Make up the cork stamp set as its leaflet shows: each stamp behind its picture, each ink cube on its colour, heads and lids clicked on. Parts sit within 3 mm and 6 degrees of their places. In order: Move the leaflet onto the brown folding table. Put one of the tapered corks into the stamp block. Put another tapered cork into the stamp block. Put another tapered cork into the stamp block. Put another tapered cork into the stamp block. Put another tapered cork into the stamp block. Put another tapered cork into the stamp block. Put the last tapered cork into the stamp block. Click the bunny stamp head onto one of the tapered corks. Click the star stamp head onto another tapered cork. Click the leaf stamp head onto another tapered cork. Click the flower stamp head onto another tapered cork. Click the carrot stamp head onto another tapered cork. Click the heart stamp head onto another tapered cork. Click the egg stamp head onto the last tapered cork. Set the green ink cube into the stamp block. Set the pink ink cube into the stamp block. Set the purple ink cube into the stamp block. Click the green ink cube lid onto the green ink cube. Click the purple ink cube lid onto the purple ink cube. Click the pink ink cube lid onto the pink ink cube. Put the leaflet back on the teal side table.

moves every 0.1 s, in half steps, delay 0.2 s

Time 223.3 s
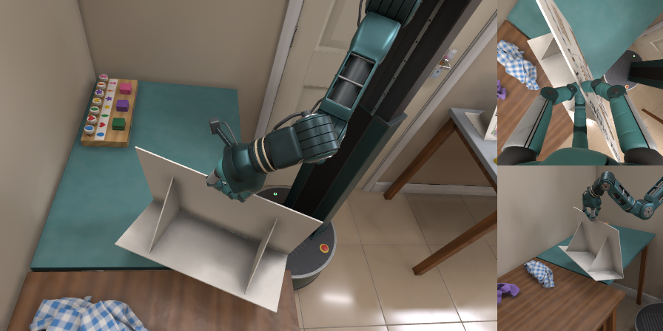C549 R503633353478594527595515527000t500495652i510506651m494504652e559622387

R441496593500530500500
R446496597500528500500
R450496598501528502500
R454498600501530502500
R460498601501530502500
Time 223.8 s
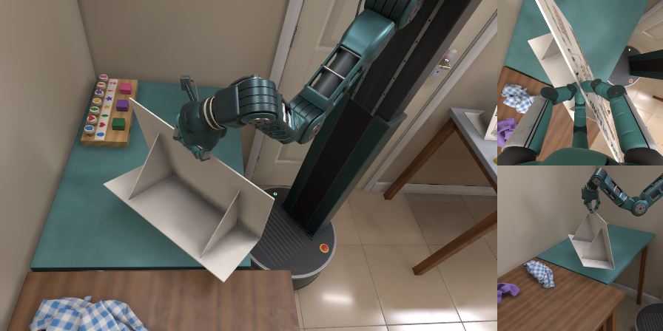C549 R486633378486594532599515499000t500495652i510506651m494504652e547622396

R465498604502530499500
R471498604502530499500
R477498605501528502500
R481498606501528502500
R486500607500530500500
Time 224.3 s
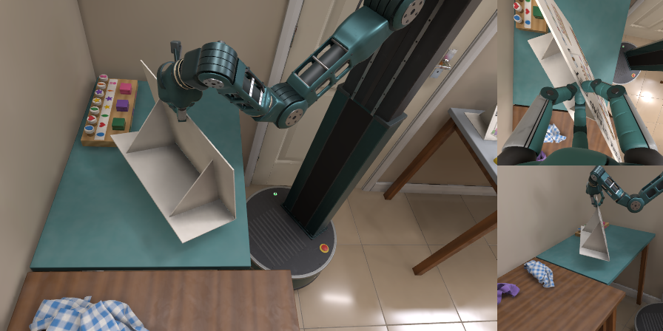C549 R475633406496594535595514471000t500495652i510506651m494504652e537622408

R492500607500530500500
R498500608501530502500
R503500605503530500500
R507502597502526499500
R509504587500524500500i482490486
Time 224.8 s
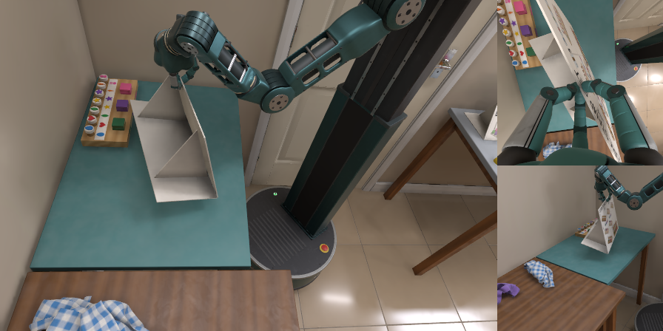C549 R472633435505594534583515446000t500495652i510506651m494504652e532623422

R510504573500520500500
R509504556500516500500
R507504536502510499500
R505506522503506500500
R502512509
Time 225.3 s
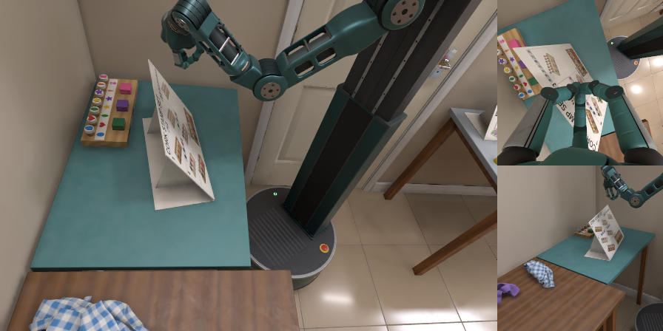C549 R474634458513594532569515430000t500495652i506503648m494504652e529624434

R501516502t500516490i488493492m518490487
R502512499500500500500t500509495i496498498m510495494
Rt500503498i504502502m501499498
Rt500503498i504502502
Rt500503498m502499498
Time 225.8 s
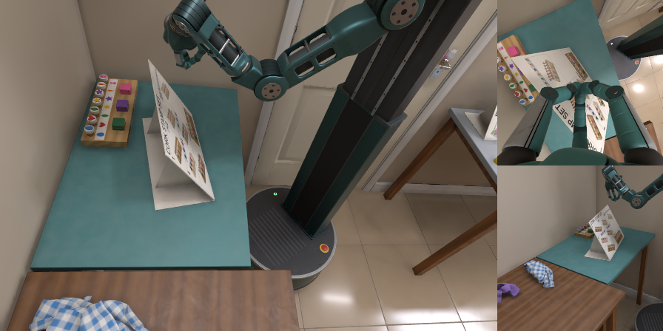C549 R475637461514593533567516428000t500495652i506503649m494504652e531626435

R500502500
R500510500
R500520500t500499500i503502502m499501501
R500530500i500500502m501499501
R500538500
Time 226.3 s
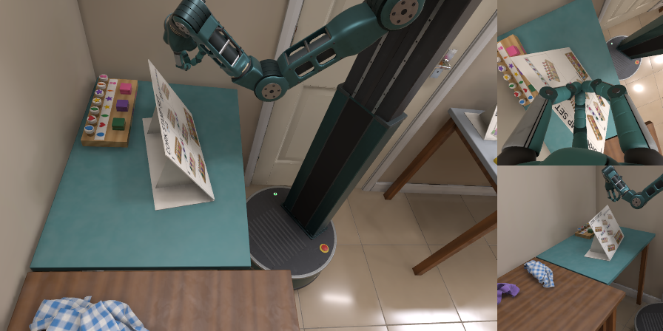C549 R475638461514594533567515428001t500494652i510506651m492505652e531626435

R500546500t500501500i497498500m503498500
R499550498i496498500
R496548498i496498500
R490540498i496498500m503498499
R479532497t500501499i498499499m502499499
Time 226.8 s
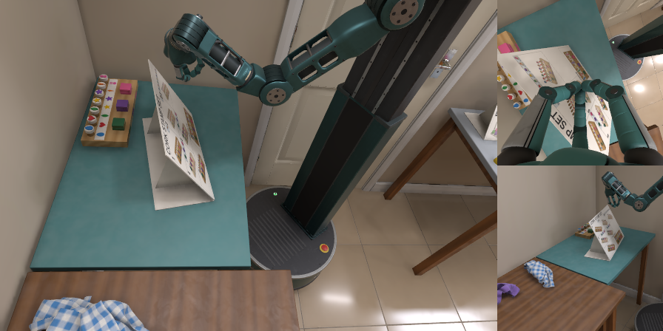C549 R475647461514594533567515428002t500493653i510505652m492505653e536630436

R465528493t500504498i495497497m505497497
R451524492m506497497
R445522492
R451522492t500504498m505497497
R461520491
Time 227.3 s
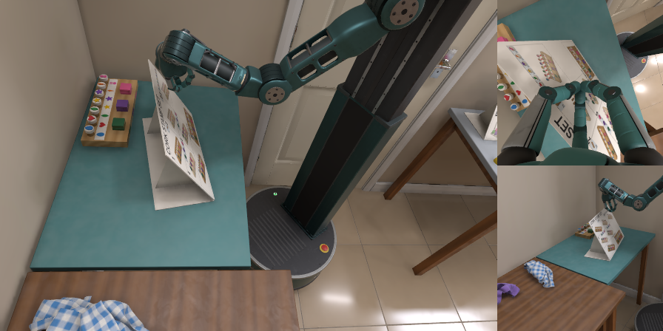C549 R469657459514593533567515428000t500492653i507504653m493504653e533628435

R472516495
R482512497
hold
hold
hold
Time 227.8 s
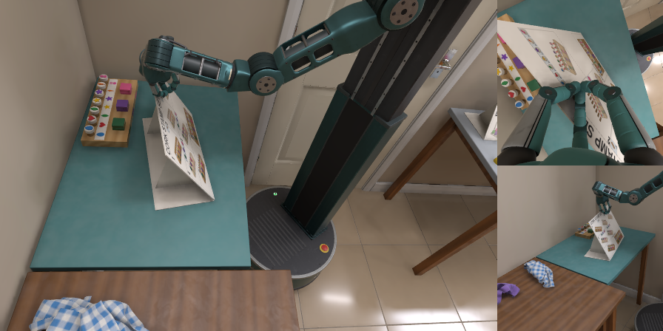C549 R457663458514593533567515428000t500493653i507504653m493504653e526620434

hold
hold
R499500498
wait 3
R499500498t500500499i498499498m501499498
Rt500487500i509505500m489506500
R499498498t500476500i521512500m477513500
Rt500473500i525514501m474515501
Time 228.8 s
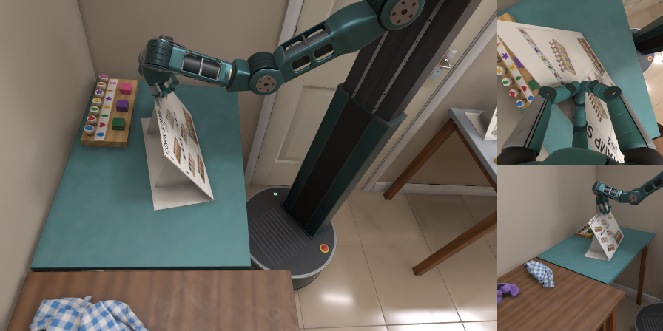C549 R457663457514594532567515428000t500492653i507504652m493504653e526620434

R499498498t500480499i519511500m476514499
Rm482510499
R497498497t500496500m487507499
R499498498
Rt500501500m496502500
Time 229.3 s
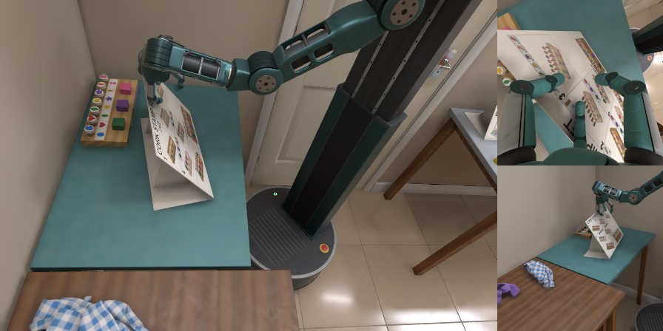C549 R457663457513594532567515428060t500462652i532518652m466520652e526620434

R500498500t500501500m499500500
R499490496m501499500
R496480493m502499501
R495468488m503498501
R493458485m503498501
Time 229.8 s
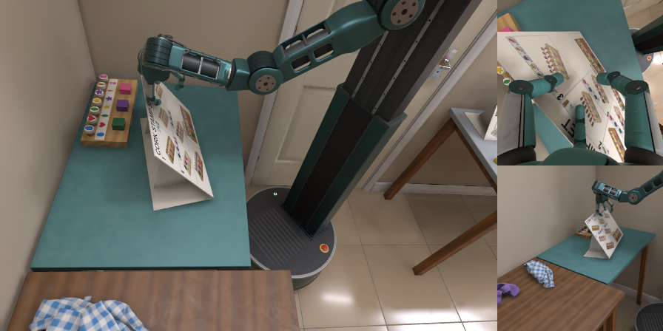C549 R457661457514594532567515428065t500462652i533519652m461523651e525619434

R491452484m503498501
R494456484m503498500
R497472490
hold
hold
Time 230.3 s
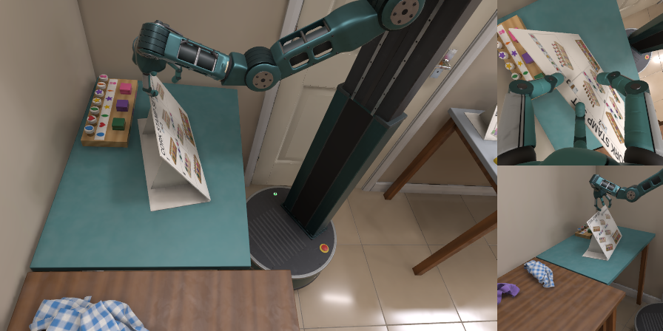C549 R455651453513594533567515428061t500462652i533519652m465520653e522615431

hold
R500494500
R497490497497500500500
R492488491489502502500
R485492479480504501500
R470502452467500499500
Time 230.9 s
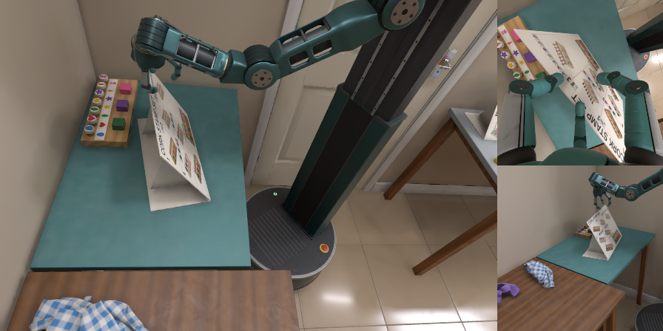C549 R455648452514594532567515428060t500462652i533519652m467519652e522614431

R461512430459494496500
R475518440471490491500
R491520462487488490500
R501518483
R503512495
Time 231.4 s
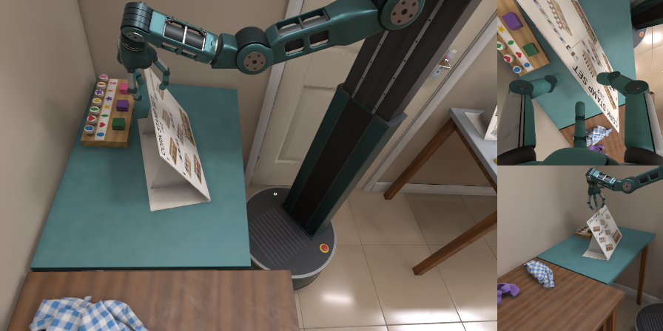C549 R448650439517598507569493428060t500462652i533519652m467519652e515603431

R503508500
R500502500500498500500
hold
R499500498500500500500
R500500500
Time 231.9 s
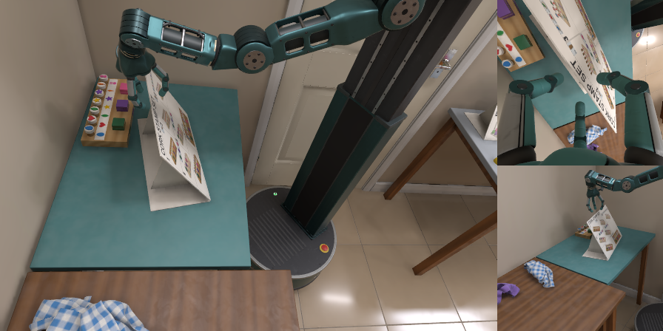C549 R448653437519598506572490431060t500462652i533519652m467519652e515602431

hold
hold
hold
R501500502
hold
hold
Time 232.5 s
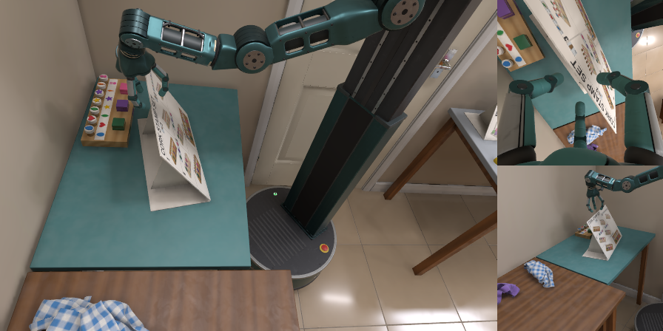C549 R448653437519598506572490431060t500462652i533519652m467519652e515602431

hold
R505510496t500505500i496498500m504498500
R508520493500498500500
R508526493t500505500i496498500m504498500
R506528498t500505500i496498500m504498500
R504524502t500504500i496498500m504498500
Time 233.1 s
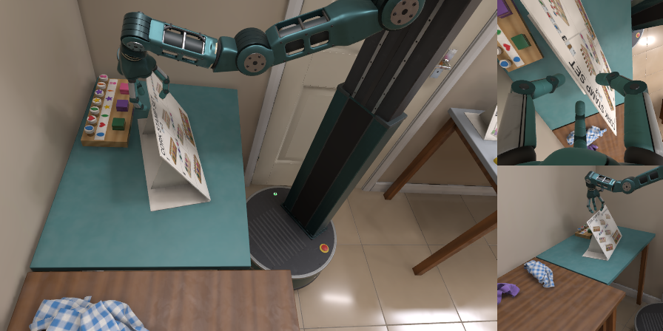C549 R449655436519598506572490431054t500466652i531518652m469518652e516604431

R504520502t500505500i496498500m504498500
R504514502t500504500i496498500m504498500
R503510500t500504500i496498500m504498500
R500504500t500504500i496498500m504498500
R500504500t500504500i496498500m504498500
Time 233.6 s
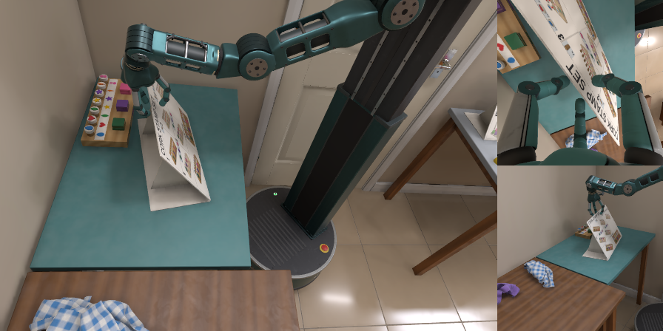C549 R451661436519598506572490432041t500473652i526515652m474515652e517607431

Rt500504500i496498500m504498500
R501502502t500504500i496498500m504498500
R501504502t500504500i496498500m504498500
Rt500504500i496498500m504498500
R502502499t500504500i496498500m504498500
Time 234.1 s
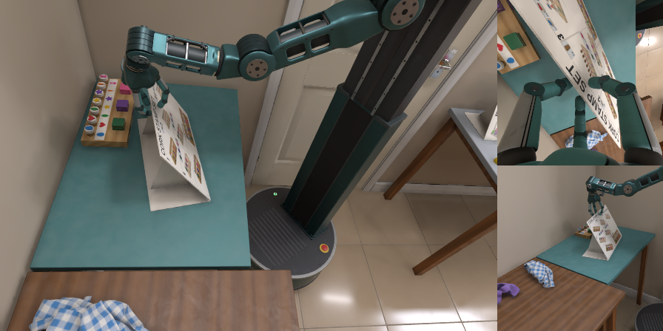C549 R451662436519598506572490432030t500478652i521512652m479512652e518608431

Rt500504500i496498500m504498500
Rt500504500i496498500m504498500
Rt500504500i496498500m504498500
Rt500504500i496498500m504497500
Rt500504500i496497500m504497500
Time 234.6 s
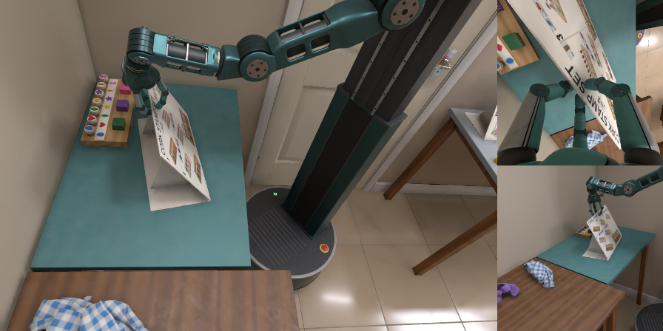C549 R451663436519598506572490432016t500485652i515508652m485508652e518608431

Rt500504500i500500499m505497500
Rt500504500i500500499m505497500
R500500503t500505500m505497500
R501498507t500505500m505497500
R506498516500502500500t500506496i491495495m509495494
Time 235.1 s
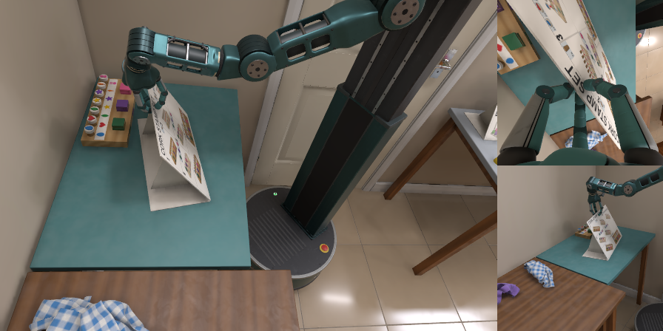C549 R451662436519598506572490432007t500490652i513507653m491505653e518608431

R508498525500504500500t500511492i484491491m515491488
R510500533500506500500t500508494i488493494m512493491
R511498541500508500500t500510494i487492492m514492490
R514500544500508500500t500512493i485491490m516491488
R515500545500508500500t500513492i483490489m517490487
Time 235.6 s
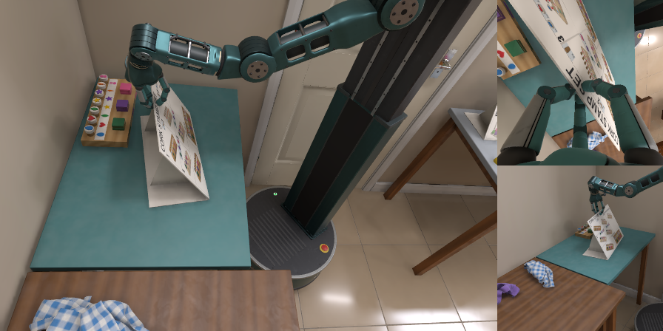C549 R452662441519598505570490430001t500493651i511506651m494503652e519610434

R514500544500508500500
R512500542500508500500i484491490
R510498533500506500500
R509498526500504500500
R504500517
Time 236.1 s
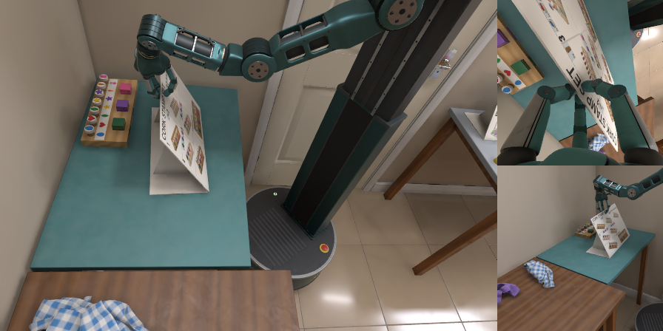C549 R455662452520598504565490425000t500493651i510506651m494503652e521614440

R502500511500502500500
R502500506
hold
hold
R500498500t500510495i488493493m513492491
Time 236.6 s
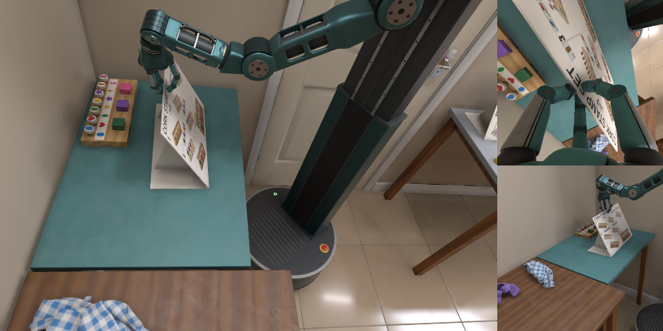C549 R457662458520598503563489423000t500493651i510506651m494503652e522615442

Rt500503498i496497498m505497497
R500496500t500499500i501500500m499500500
Rt500499500
R499496498t500498500i501501500m499501500
Rt500498499i501501499m498501499
R500496500t500494500i505503500m494504500
Rt500487501i511506501m486508500
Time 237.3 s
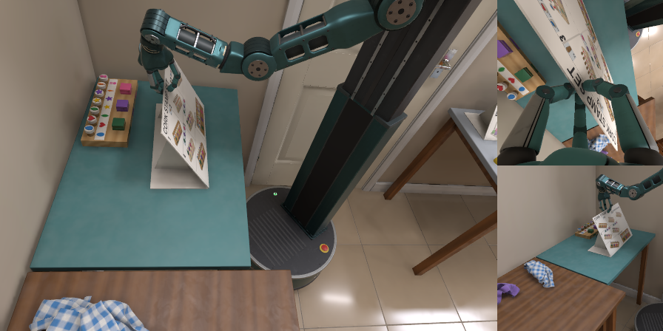C549 R457662458520598503563490423005t500491652i512507651m492504652e522615442

R500496500t500483501i515509501m480512499
R500496497t500481500i517510501m476514498
R500490497t500481500i517510501m474515497
R496480498t500484500i514508500m486508500
R492466499i508505500m496502501
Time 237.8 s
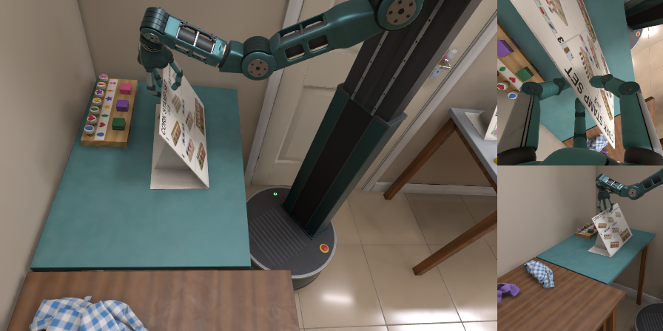C549 R457661458520598503563490423036t500475652i524514652m477513652e521615442

R490454501i502501500m503498502
R489442499i499499500
R487436498m502499501
R489438496
R490446498
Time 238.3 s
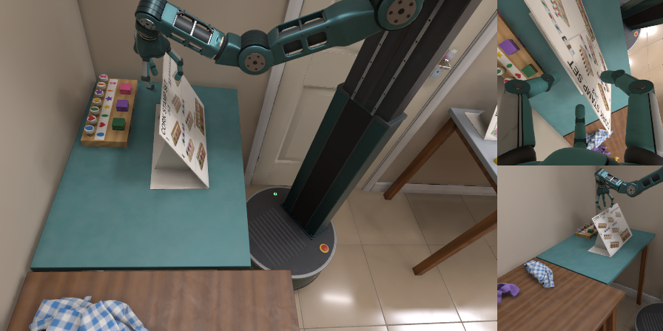C549 R455651457520598503563490423072t500457652i539522652m462522652e518610442

R492460499
R494474500
R497488500
R500496500
hold
